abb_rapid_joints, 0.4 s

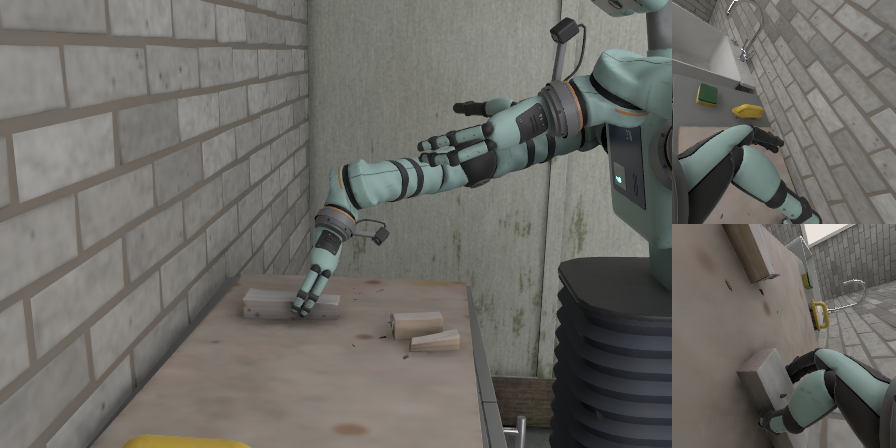R joints 86 -2 -51 38 81 -55 -37, 617 183 38, 44 0 -90, 0 100 0, 43, tips 13 12 105, 18 66 105, 3 68 105. L joints -66 88 88 144 -148 57 -17, 420 363 325, 86 -49 -10, -41 -81 42, 81, tips 13 10 103, 18 -89 104, 3 -89 105. Torso joints 217. Camera 454 1212 411, 11 -97 -23, -99 -11 0
T_ROB_R: MoveAbsJ [85.8,-1.7,-51.1,37.6,81.4,-55.0,-36.6], vmax, fine, tool0;
T_ROB_R: g_MoveTo 42.6;
T_ROB_R: Set_thumb [13.1,11.7,104.7];
T_ROB_R: Set_index [17.7,66.0,105.3];
T_ROB_R: Set_middle [3.5,67.9,105.2];
T_ROB_L: MoveAbsJ [-66.4,88.0,88.0,144.2,-148.4,57.0,-17.1], vmax, fine, tool0;
T_ROB_L: g_MoveTo 80.6;
T_ROB_L: Set_thumb [12.7,10.3,103.3];
T_ROB_L: Set_index [17.8,-89.0,104.3];
T_ROB_L: Set_middle [3.4,-89.5,105.3];
Set_torso [217.5];

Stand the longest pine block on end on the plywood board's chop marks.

T_ROB_R: MoveAbsJ [85.8,0.7,-50.2,42.3,80.9,-56.1,-28.9], vmax, fine, tool0;
T_ROB_R: g_MoveTo 25.2;
T_ROB_R: Set_thumb [15.3,43.6,95.6];
T_ROB_R: Set_index [16.9,43.1,99.3];
T_ROB_R: Set_middle [3.5,53.8,101.9];
T_ROB_L: MoveAbsJ [-66.4,88.0,88.0,144.2,-148.4,57.1,-17.1], vmax, fine, tool0;
